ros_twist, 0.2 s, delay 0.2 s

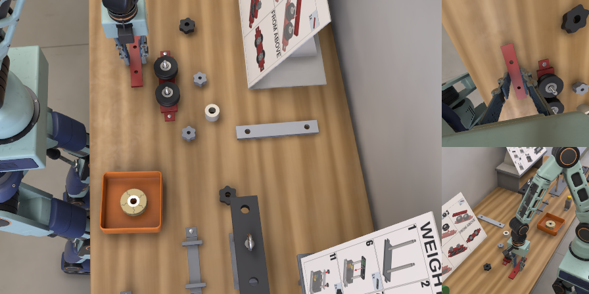R 300 181 22, 1 0 -100, 100 0 1, 27. Base. Camera 426 -569 1183, 5 39 -92, 100 -10 1

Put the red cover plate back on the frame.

twist: {linear: {x: 0.002, y: -0.004, z: 0.100}, angular: {x: 0.00, y: 0.00, z: 0.00}}
gripper: {position: 0.000}
cmd_vel: {linear: {x: 0.000, y: 0.000}, angular: {z: 0.00}}
